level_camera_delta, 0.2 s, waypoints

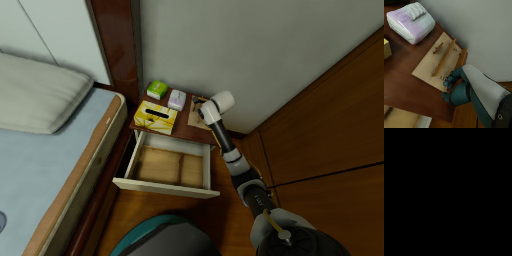R 230 516 409, 10 97 -22, 20 20 96, 14, tips 15 32 124, 23 61 125, 6 61 125, -10 40 66, -22 39 60. Base. Head -33 31. Camera 766, 22 80 55, 96 -27 0

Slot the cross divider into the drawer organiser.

R512495529512535496501t500500500i500500500m500501500r500500500l500500500 B500500500
